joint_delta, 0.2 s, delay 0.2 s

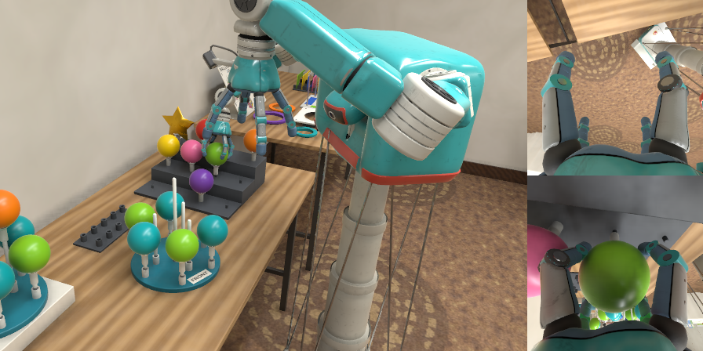R joints 19 81 -60 77 -57 42 48, 342 -552 895, 18 34 -92, -31 91 27, 82, tips 0 -49 123, 48 0 123, 0 45 123, -47 0 123. L joints 78 69 -43 98 -79 116 -41, 439 331 1323, 0 0 -100, 0 -100 0, 126, tips 0 73 123, 73 0 123, 0 -73 123, -73 0 123. Torso joints 628. Base. Camera 622 1058 1602, -25 -87 -43, -97 25 7

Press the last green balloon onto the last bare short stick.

R533570459684406434672485t500514499i478500497m500479496r522500496 B500500500
